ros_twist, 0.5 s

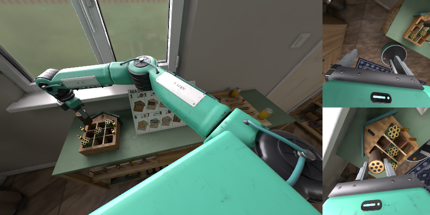R 644 168 202, 0 0 -100, -84 -54 1, 45. L 492 507 442, 0 0 -100, 0 -100 0, 110. Base. Head -28 48. Camera 125 -34 656, 59 -32 -74, -48 -88 0

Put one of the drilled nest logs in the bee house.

right_twist: {linear: {x: 0.000, y: 0.009, z: -0.062}, angular: {x: 0.00, y: 0.00, z: 0.00}}
right_gripper: {position: 0.035}
left_twist: {linear: {x: 0.000, y: 0.000, z: 0.000}, angular: {x: 0.00, y: 0.00, z: 0.00}}
left_gripper: {position: 0.110}
cmd_vel: {linear: {x: 0.000, y: 0.000}, angular: {z: 0.000}}
head: {pan: 0.00, tilt: 0.00}
